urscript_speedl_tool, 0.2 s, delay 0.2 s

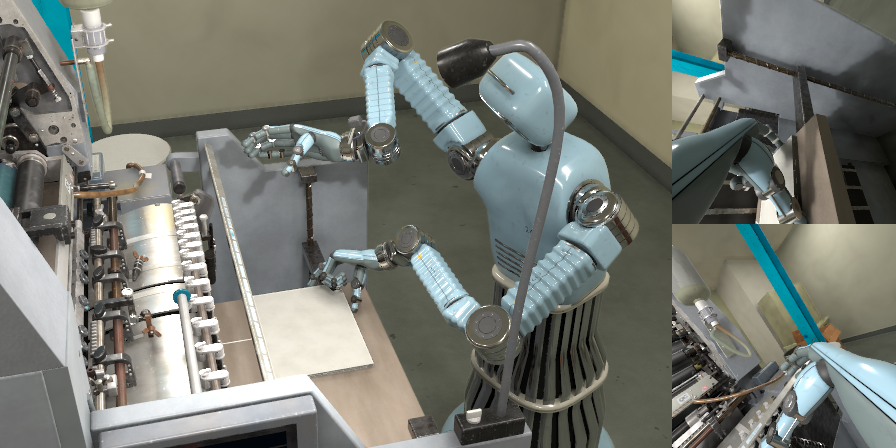R -157 841 1637, -73 31 -61, -66 -8 75, 108, tips 16 23 126, 25 155 127, 7 155 127, -11 156 122, -28 156 103. L -27 1179 1606, -38 82 -43, 74 0 -67, 74, tips 16 -22 126, 16 -156 127, 7 -69 82, -9 -63 72, -21 -61 63. Camera 1192, -1 52 85, 100 2 0

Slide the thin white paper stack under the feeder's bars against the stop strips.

speedl(in_tool([0.001, -0.003, 0.001, 0.00, 0.00, 0.00]), a=5) # right
rq_move(0) # right
set_thumb([0.000, 0.000, 0.000]) # right
set_index([0.000, 0.000, 0.000]) # right
set_middle([0.000, 0.000, 0.000]) # right
set_ring([0.000, 0.000, 0.000]) # right
set_little([0.000, 0.000, 0.000]) # right
speedl(in_tool([-0.177, 0.053, 0.124, 0.01, 0.00, -0.02]), a=5) # left
rq_move(84) # left
set_thumb([0.000, 0.000, 0.000]) # left
set_index([-0.002, 0.004, 0.005]) # left
set_middle([0.000, 0.000, 0.000]) # left
set_ring([0.000, 0.000, 0.000]) # left
set_little([0.000, 0.000, 0.000]) # left
